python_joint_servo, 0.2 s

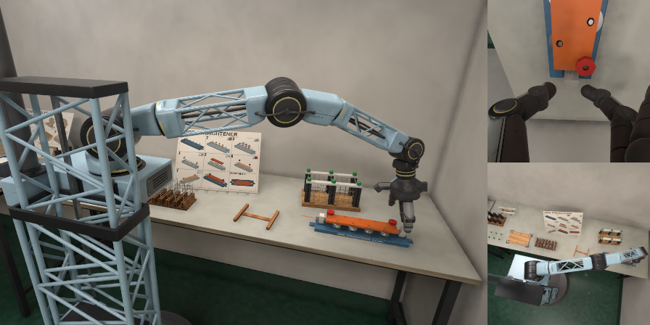R joints 73 74 15 42 -23 55 -58, 416 -908 83, 0 -20 -98, 100 -1 0, 39, tips 0 -32 176, 30 123 159, 0 30 178, -30 124 157. Torso joints 576. Base. Camera -631 -599 653, 90 26 -36, 29 -96 2
arm.servo_j([1.267, 1.294, 0.265, 0.738, -0.395, 0.964, -1.009])
arm.gripper.move(0.039)
arm.move_thumb(0.000, -0.032, 0.176)
arm.move_index(0.030, 0.123, 0.159)
arm.move_middle(0.000, 0.030, 0.178)
arm.move_ring(-0.030, 0.124, 0.157)
torso.move(0.576)
base.move(0.000, 0.000, 0.000)

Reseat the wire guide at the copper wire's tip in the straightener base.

arm.servo_j([1.260, 1.319, 0.261, 0.722, -0.395, 0.953, -1.005])
arm.move_index(0.030, 0.125, 0.156)
